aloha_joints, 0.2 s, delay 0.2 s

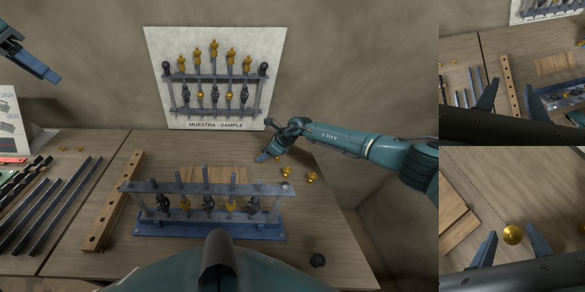R joints 73 35 -94 63 -79 49 -38, 609 -180 46, 24 40 -89, 86 -51 0, 51. L joints 123 70 -94 93 -77 91 -1, 487 375 424, 39 -18 -90, -45 -89 -1, 44. Torso joints 432. Base. Head 0 43. Camera 112 0 565, 73 0 -69, 0 -100 0
[2.148, 1.214, -1.641, 1.617, -1.336, 1.585, -0.018, 0.40, 1.271, 0.603, -1.636, 1.103, -1.387, 0.847, -0.659, 0.46, 0.432, 0.000, 0.000, 0.000, -0.002, 0.755]

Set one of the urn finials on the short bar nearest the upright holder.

[2.148, 1.214, -1.641, 1.617, -1.336, 1.585, -0.018, 0.40, 1.266, 0.597, -1.635, 1.094, -1.387, 0.842, -0.663, 0.10, 0.432, 0.000, 0.000, 0.000, -0.001, 0.755]
